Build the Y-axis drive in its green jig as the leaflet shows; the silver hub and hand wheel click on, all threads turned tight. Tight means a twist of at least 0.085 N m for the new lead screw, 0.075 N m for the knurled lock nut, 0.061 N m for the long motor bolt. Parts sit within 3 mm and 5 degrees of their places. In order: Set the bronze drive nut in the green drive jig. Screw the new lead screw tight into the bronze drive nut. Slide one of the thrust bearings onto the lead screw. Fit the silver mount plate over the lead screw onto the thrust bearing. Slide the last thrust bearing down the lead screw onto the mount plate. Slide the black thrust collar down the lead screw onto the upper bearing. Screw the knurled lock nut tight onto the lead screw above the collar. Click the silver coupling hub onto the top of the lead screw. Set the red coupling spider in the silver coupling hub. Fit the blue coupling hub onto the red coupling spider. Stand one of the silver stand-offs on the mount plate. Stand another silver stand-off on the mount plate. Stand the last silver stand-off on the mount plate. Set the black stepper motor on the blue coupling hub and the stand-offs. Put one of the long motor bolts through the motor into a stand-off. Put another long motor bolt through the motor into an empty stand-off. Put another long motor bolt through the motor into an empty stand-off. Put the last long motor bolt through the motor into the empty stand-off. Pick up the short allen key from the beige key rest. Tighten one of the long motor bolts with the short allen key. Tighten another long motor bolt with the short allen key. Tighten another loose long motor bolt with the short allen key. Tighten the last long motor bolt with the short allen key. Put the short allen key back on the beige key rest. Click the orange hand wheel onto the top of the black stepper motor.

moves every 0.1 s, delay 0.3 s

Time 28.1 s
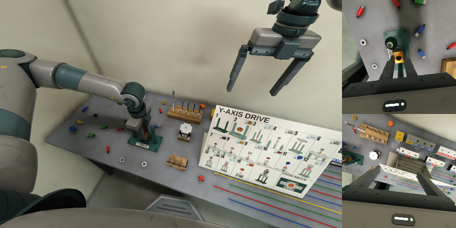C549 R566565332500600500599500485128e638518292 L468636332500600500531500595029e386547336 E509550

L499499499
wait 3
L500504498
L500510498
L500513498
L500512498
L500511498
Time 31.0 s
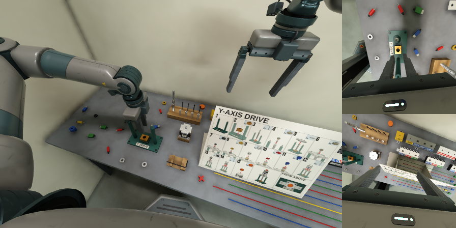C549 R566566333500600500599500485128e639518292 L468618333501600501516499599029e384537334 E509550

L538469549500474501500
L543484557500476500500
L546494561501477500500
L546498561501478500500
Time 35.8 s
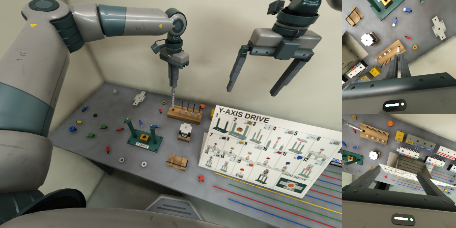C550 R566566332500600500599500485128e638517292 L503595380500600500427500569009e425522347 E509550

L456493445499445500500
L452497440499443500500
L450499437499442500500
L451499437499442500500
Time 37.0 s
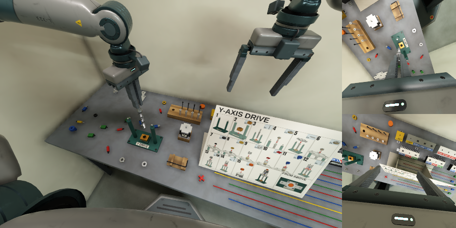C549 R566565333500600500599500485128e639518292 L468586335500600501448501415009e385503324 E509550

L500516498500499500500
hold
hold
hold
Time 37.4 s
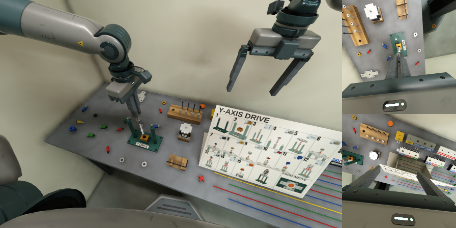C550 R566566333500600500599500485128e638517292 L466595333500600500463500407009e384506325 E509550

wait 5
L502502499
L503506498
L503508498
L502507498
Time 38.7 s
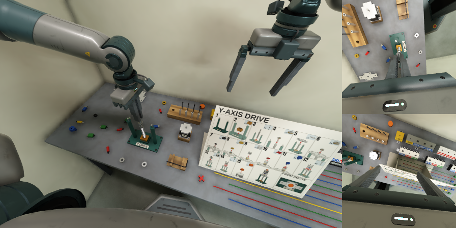C550 R566566333500600500599500485128e638518292 L467602332500600500464500407009e386509327 E509550

L500500499500523500500
L500500499500546500500e499508502
L500500499500563500500
L500500499500568499500e498510502
L500500500500570499500
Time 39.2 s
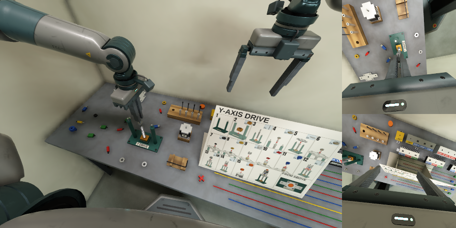C549 R566566333500600500599500485128e639518292 L467602332500600500458500409009e386509328 E509550

L500500500500571499500
L501500500500571499500e498511503
L501500499501570499500
L501500499501570498500e498509501
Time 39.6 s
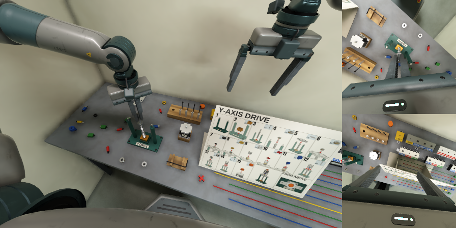C549 R566565333500600500599500485128e638517292 L467602332499600499406499465009e385512328 E509550

L501500499500570498500
L501500499500571498500
L502500499500571498500e496511501
L502500499500570498500
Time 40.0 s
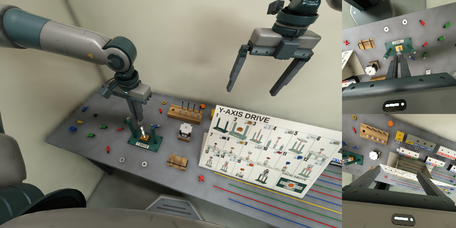C549 R566565333500600500599500485128e639517292 L467602332499600499411499546009e385515330 E509550

L502500499500570498500e495508500
L502500498499570498500
L502500498499571498500
L501500498499570498500e495511500
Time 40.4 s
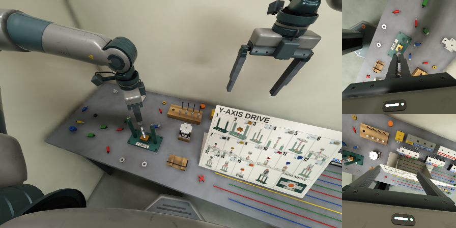C549 R566565333500600500599500485128e639517292 L467602333498600500476500597009e385518330 E509550

L501500498499570498500
L501500498498570498500e497510500
L501500498498571499500
L501500498498571499500e498510501
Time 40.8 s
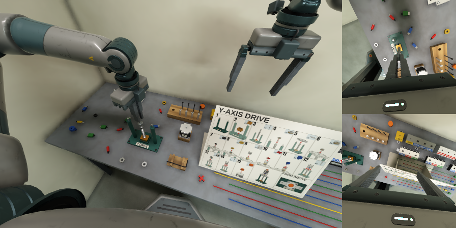C549 R566566333500600500599500485128e639517292 L467602333498600501547500588009e384521331 E509550

L501500498499570499500
L501500497499570499500e497508500
L500500498499570499500
L500500498498570499500e498507500
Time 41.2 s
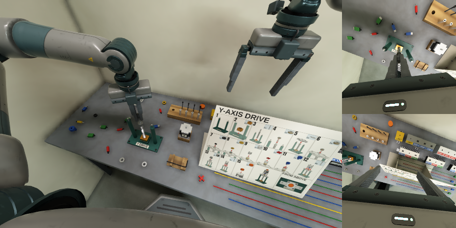C550 R566566333500600500599500485128e639517292 L467602333499600501599501513009e383524331 E509550

L500500498498570500500
L501500498499570500500
L500500498499554500500e499506501
L500500499499531500512
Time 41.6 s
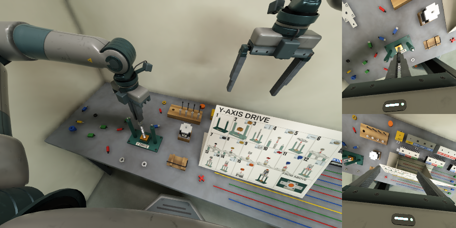C549 R566565333500600500599500485128e638517292 L467602332500600501576501435009e383526331 E509550

L500500499
hold
hold
hold
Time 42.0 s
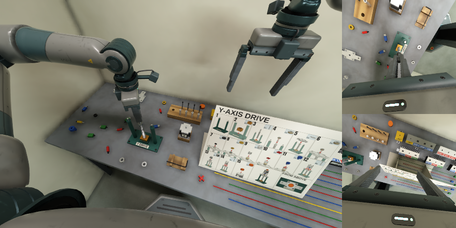C549 R566565333500600500599500485128e638517292 L467603332500600501520501402009e382528331 E509550

L500499499500484500500
L500499499500461500500
L500499499500442500500e502497500
L500499499500434500500
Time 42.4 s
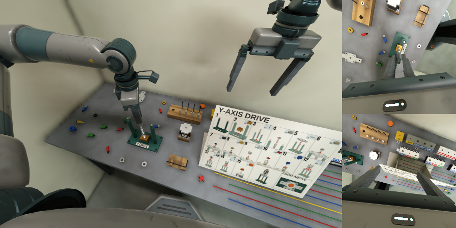C549 R566565333500600500599500485128e638517292 L467603332500600500517500402021e382528332 E509550

L500499499501431500500e501493499
L500500499501431500500
L500499499500430500500e501492499
L500499499500430500500
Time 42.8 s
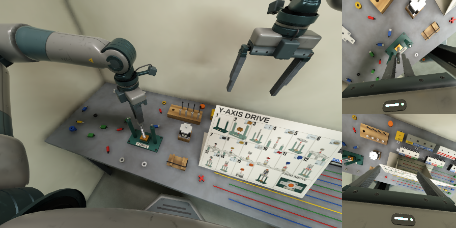C549 R566565333500600500599500485128e638517292 L467603332500600500567500426021e383527331 E509550

L500499499500430500500
L500499498500431500500e502494499
L500499499500431500500
L500499499500431500500e503493499
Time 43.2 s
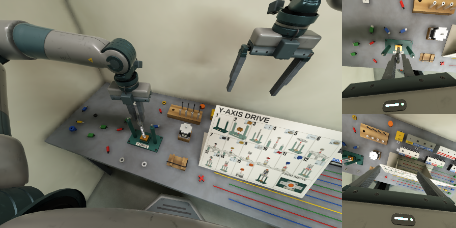C549 R566566333500600500599500485128e638517292 L467603333500600500600500500021e383525331 E509550

L500499499500430500500
L500499499501430500500e502492499
L500499499501430500500
L500499499500431500500e502492499
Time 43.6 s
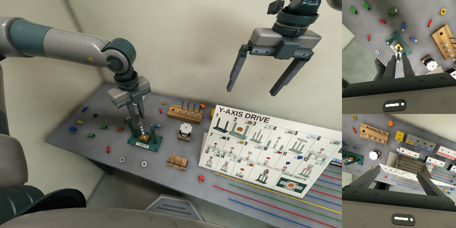C549 R566565333500600500599500485128e638517292 L467603332500600500575500567021e383522331 E509550

L500500498500431500500
L500499499500431500500
L500499499500430500500e503493499
L500499499500430500500
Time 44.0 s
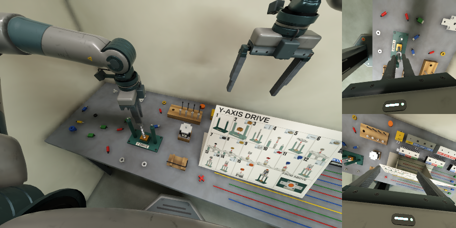C549 R566565333500600500599500485128e638517292 L467603332500600500490500600021e383520330 E509550

L500499499500430500500
L500499499501431500500e503490498
L500499499500431501500
L500499499500431501500
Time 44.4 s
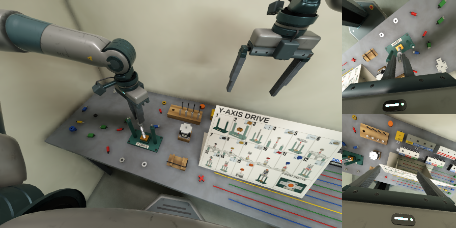C549 R566566333500600500599500485128e639518292 L467603332500600499420500560021e384517330 E509550

L500499499500430500500e504492499
L500500499500430500500
L500500499500430500500
L499499499500431501500e504491499
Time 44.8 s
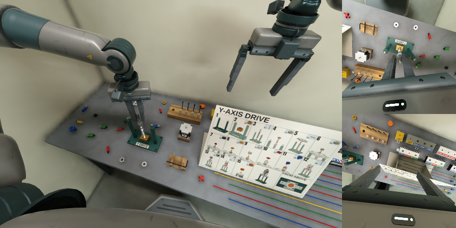C549 R566565333500600500599500485128e639517292 L467603332500600500400500492021e385514329 E509550

L500499499500447501500
L500499499500470500479
L500499499500488500500
hold
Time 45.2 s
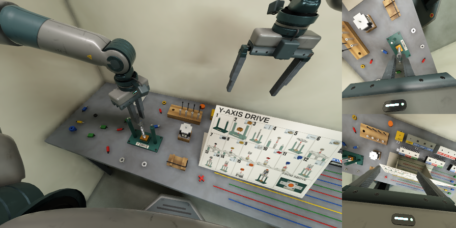C549 R566565333500600500599500485128e639517292 L467603333500600500448500415021e385511328 E509550

hold
hold
hold
L500499498500523500500
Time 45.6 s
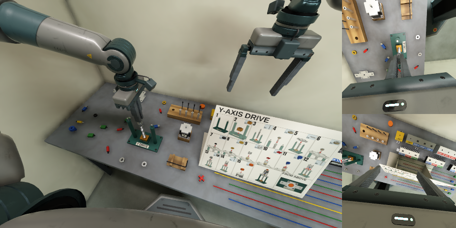C549 R566565333500600500599500485128e638517292 L467603333500600500473500404009e386510328 E509550

L500499498500547500500e498505502
L500499499500564500500
L500500499500568500500
L500500499500569499500e497510502
L500500499501569499500
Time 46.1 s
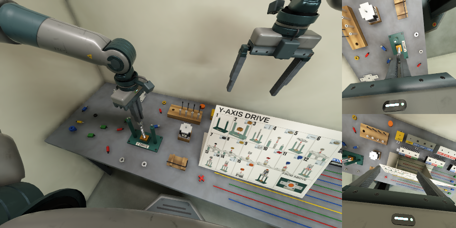C549 R566565333500600500599500485128e638517292 L467603332500600500452500413009e386511328 E509550

L500500500501570499500
L501500500501570499500e497510502
L501500500500570499500
L501500500500569498500e497510501
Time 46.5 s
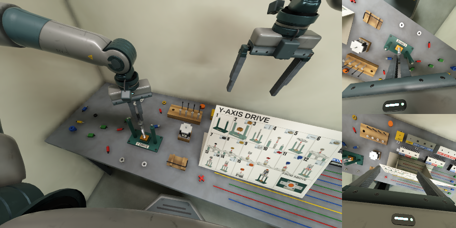C549 R566565333500600500599500485128e638517292 L467603332499600499406499466009e385514329 E509550

L501500500500570498500
L501500500500570498500e495509500
L502500499500570497500
L502500499500569497500
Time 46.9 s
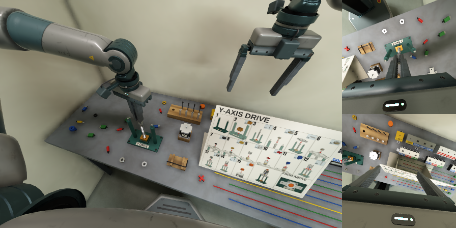C549 R566565333500600500599500485128e639517292 L467603332498600499417499555009e385517330 E509550

L502500499499569497500e495511500
L502500499499570498500
L502500499499570498500e496507500
L502500498499570498500
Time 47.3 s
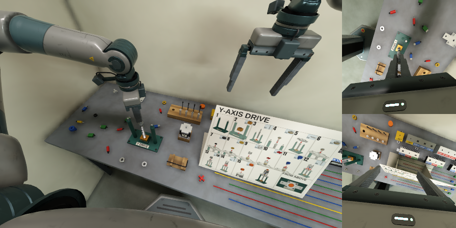C549 R566565333500600500599500485128e639517292 L467603332498600500485500599009e385519331 E509550

L502500498499570498500
L502500498499570498500e497509500
L501500498499570498500
L501500498499569499500
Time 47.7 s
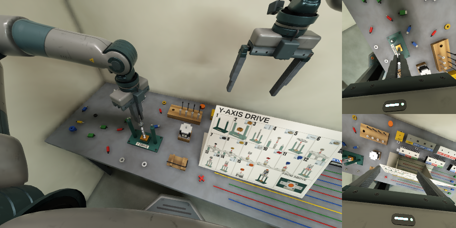C549 R566566333500600500599500485128e639517292 L467604333498600500555501584009e384522331 E509550

L501500498499569499500e498509501
L501500498499570499500
L501500498499570499500e498506500
L501500498499570499500
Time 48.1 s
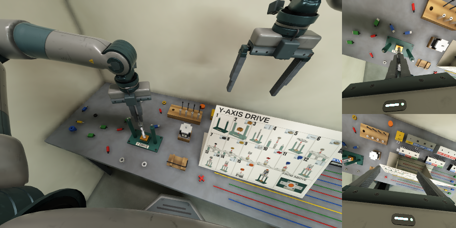C550 R566565332500600500599500485128e639517292 L467604333499600501599501515009e383525331 E509550

L501500498499569499500
L501500499499566499500e500508501
L500499499499547499500
L500499499500525499512
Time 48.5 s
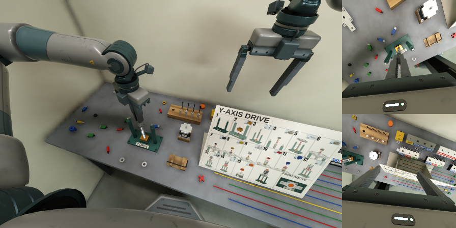C549 R566566332500600500599500485128e639517292 L467604332499600501571501429009e383527332 E509550

L500499498500508499500
hold
hold
L500499499500496500500
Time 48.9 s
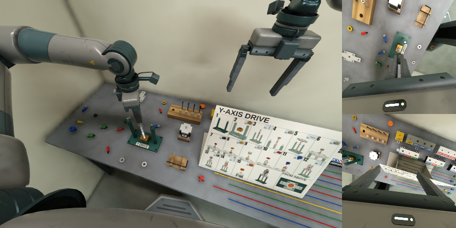C550 R566566333500600500599500485128e639517292 L467604332499600500518500402014e383528332 E509550

L500499499500477500500
L500499499500455500500e502497500
L500499499500439500500
L500499499500432500500e503495500
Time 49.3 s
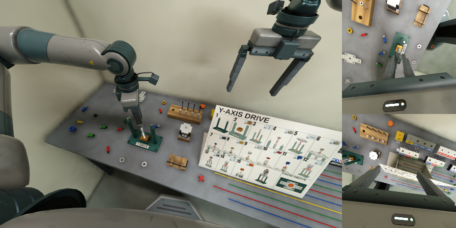C549 R566566333500600500599500485128e639517292 L467604332500600500518500402021e382529332 E509550

L500499499500431500500
L500499499500430500500e502492499
L500500499500431500500
L500499499500430500500
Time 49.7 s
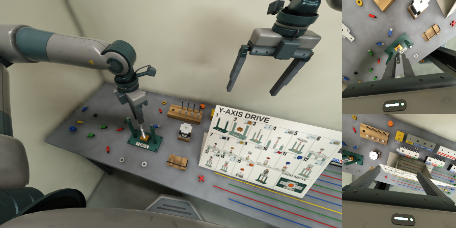C549 R566566333500600500599500485128e638517292 L467604332500600500571500430021e382527331 E509550

L500499499500430500500e503496500
L500499499500430500500
L500499499500431500500e502492499
L500499499500431500500
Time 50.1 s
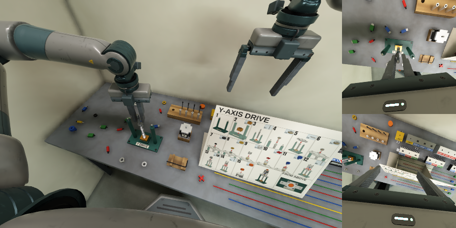C549 R566565333500600500599500485128e638517292 L467604332500600500600500495021e383525331 E509550

L500499499500431500500
L500500499500430500500e503495500
L500499499500430500500
L500499499500430501500e503492500
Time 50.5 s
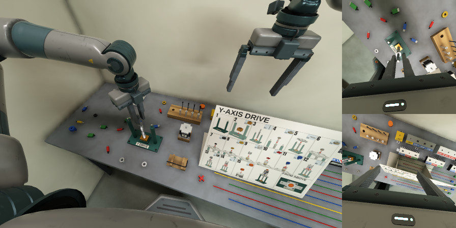C549 R566566333500600500599500485128e638517292 L467604332500600500563500578021e383523331 E509550

L500499499500431501500
L500499499500431500500e503493499
L500499499501431500500
L499499499501430500500e503493499
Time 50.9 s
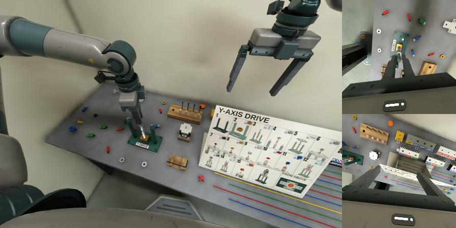C549 R566566333500600500599500485128e639518292 L467604332500600500484500599021e383521330 E509550

L500500499500430500500
L500499499500430500500e503492499
L500499499500431500500
L500499499500431501500
